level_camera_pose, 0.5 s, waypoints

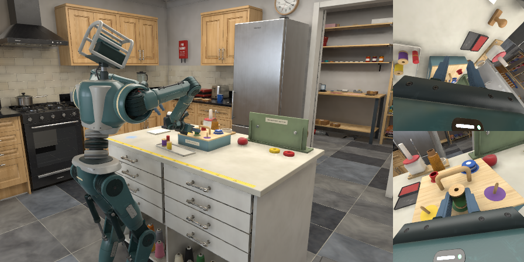R 1 406 1713, 72 34 60, 64 0 -77, 29. L -245 313 1894, 53 83 19, 45 -46 76, 40. Base. Camera 512, 0 23 97, 100 0 0
R500601678572534560564500423029 L439578723553583519545454576040 B500500500

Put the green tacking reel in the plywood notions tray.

R500603678574534558562500421046
